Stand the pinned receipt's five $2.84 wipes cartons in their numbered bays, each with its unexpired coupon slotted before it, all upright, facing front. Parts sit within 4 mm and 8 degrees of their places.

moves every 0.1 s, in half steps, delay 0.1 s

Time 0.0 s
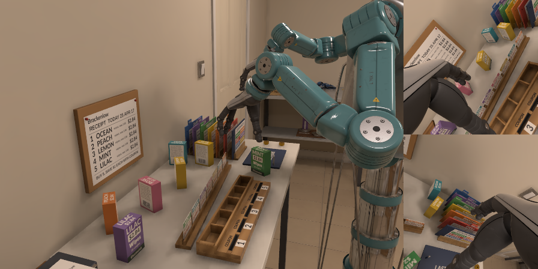C518 R551557569500600500425500566096t515488623i521606624m504606625e626525597 L527571473500600500576500434096t515512623i521394624m504394625e583554405

hold
R512500513e513490517 L500508515500498500500t500494501i500506501m500506500
R533500534e532476541 L498518538500496500500t500489501i500511501m500512500
R554500558e557464563 L495530564500492500500t500489501i500512501m500512500
R569500574 L494538583500488500500t500488500i500512500m500512500
R577500580 L493544593500486500500t500488500i500511500m500512500
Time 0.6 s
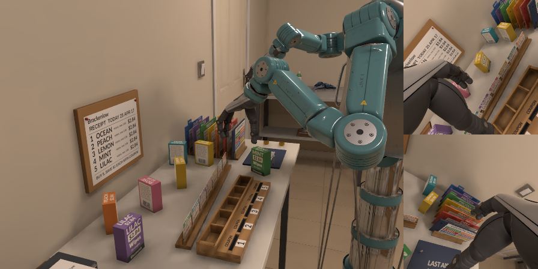C518 R559557578500600500425500566096t515488623i521606624m504606625e633521605 L526576483500600500578500438080t515501624i521407626m504406625e579556408

R579500582 L494544595500486500500t500488500i500510500m500512500
R579500582 L496544595500488500500t500488500i500511500m500512500
R577500582 L496546595501488502500t500489500i500511500m500512500
R577500582 L496546595502486501500t500490500i500512500m500512500
R577500582 L496546595502486499500t500491500i500512500m500511500
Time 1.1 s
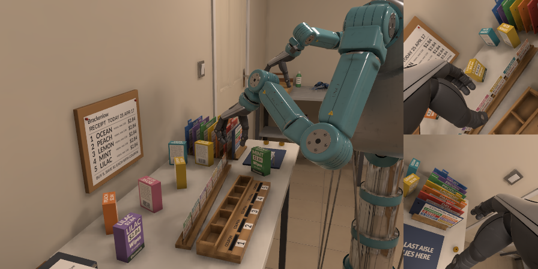C518 R579557599500600500425500566096t515488623i521606624m504606625e659518619 L524588507500600499585500448043t515483625i521425626m504425625e571566430

R577500582 L493546593500486500500t500491500i500506500m500505500
R577500580e609494504 L493546593501488502500t500497500i500504500m500504500
R576500578 L493544593501488502500t500496500
R573500575 L495546593502486499500t500497499i500504499m500502499
R560500564 L496546595502486499500t501488497i500509498m500505499e495494585
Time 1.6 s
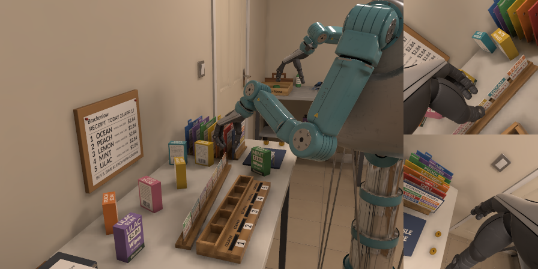C518 R599557620500600500425500566096t515488623i521606624m504606625e687516622 L522600532500600499591500459025t515474625i521434626m504434625e571572455

R545500550 L496546595500486500500t500499500i500500499m500501500e474480576
R527500530 L492544590500488500500i500497501m500499501e459468570
R512500513 L490542582502488499500e470468571
L494536568502490499500m500499500e492476567
L498528552502492499500e503482555
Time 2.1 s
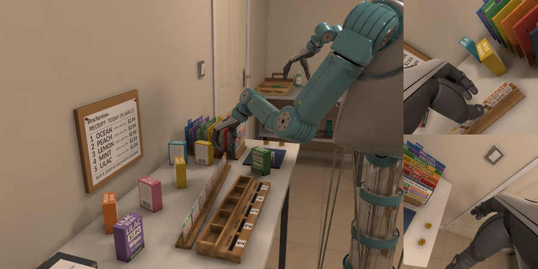C518 R608557630500600500425500566096t515488623i521606624m504606625e700512620 L520611556500600499595499470022t515471624i521435626m504435626e565567476

L499516532
L497506513
hold
hold
hold
L501522498501500502500t500496500i500505500m500503500
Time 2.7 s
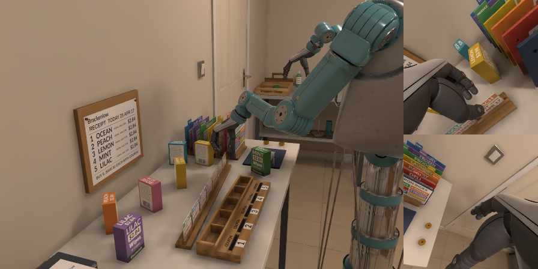C518 R608557629500600500425500566096t515488623i521606624m504606625e700512620 L520614562501600500596499472022t515472624i521435626m504435625e566564484

L501540496t500495500i500507500m500505500
L501544498t500495500i500507499m500505500
L500536500t500496500i500507499m500505500
L500522500t500496500i500506500m500505500
Lt500496500m500505500
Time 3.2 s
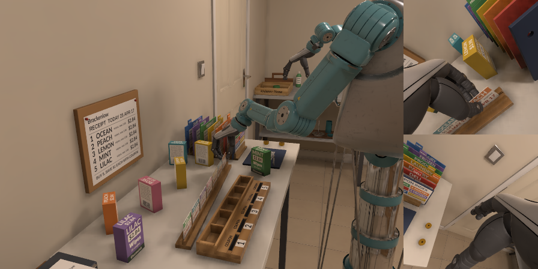C518 R608557629500600500425500566096t515488623i521606624m504606625e700512620 L520622561500600500596500472010t515466624i521443625m504441625e567564485

Lt500496500i500505500m500505500
Lt500495500m500505500
Lt500495500m500504500
Lt500498499i500503499m500500499
Lt500495498i499506498m500501499
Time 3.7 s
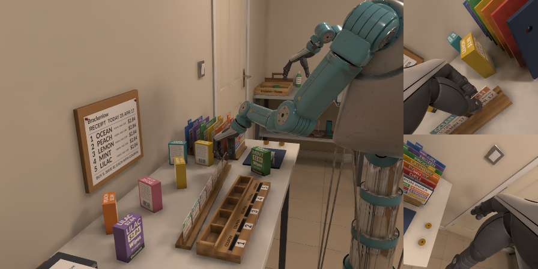C518 R608557629500600500425500566096t515488623i521606624m504606625e700512620 L520623561500600500596500472000t515461625i521448626m504447626e567565485

L500496500t500492497i499507497m500502498
L500472500
L500444500t501492497m500502499
L499416498
L492404492
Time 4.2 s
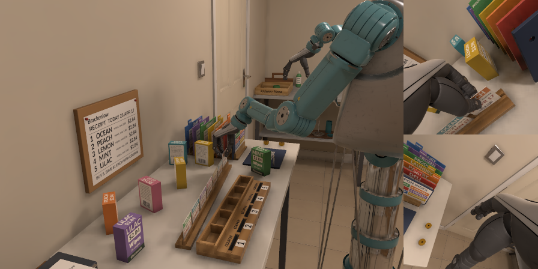C518 R608557629500600500425500566096t515488623i521606624m504606625e700512620 L520617561500600500596500472000t515461624i521449625m504447625e567565484

L470416469e461488474
L449440446e451488453
L436470427498502501500e456492440
L432494420e466496433
L432504415
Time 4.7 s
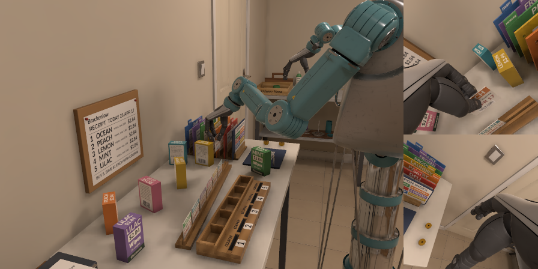C518 R608557629500600500425500566096t515488623i521606624m504606625e700512620 L511599551499600500596501472000t515461624i521449625m504447625e558563475

R500500500 L434504413500502500500
L437506410
L440506407500502500500
L448506405
L457506400500502500500
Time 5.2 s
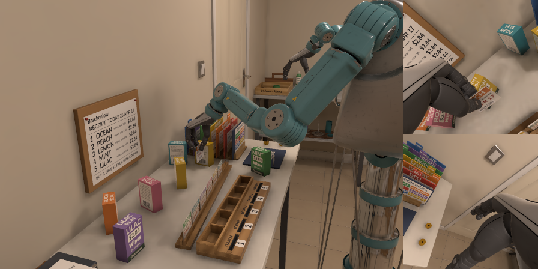C518 R608557629500600500425500566096t515488623i521606624m504606625e700512620 L494601528499600500595500470000t515461624i521449625m504447625e552561456

L469508397
L478508394500502500500
L495506393e510474402
L514506394500502500500
L533508397
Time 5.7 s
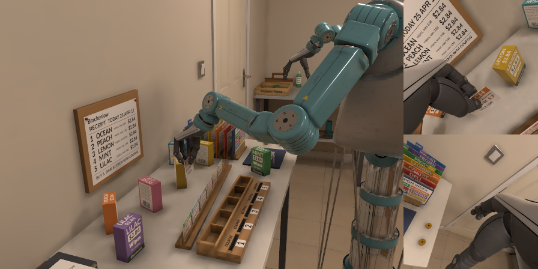C518 R608557629500600500425500566096t515488623i521606624m504606625e700512620 L487602501499600500595501468000t515461624i521449625m504447625e553557433

L547508403
L563506414499502498500
L573504421
L581506425498502499500
L581508425498502501500
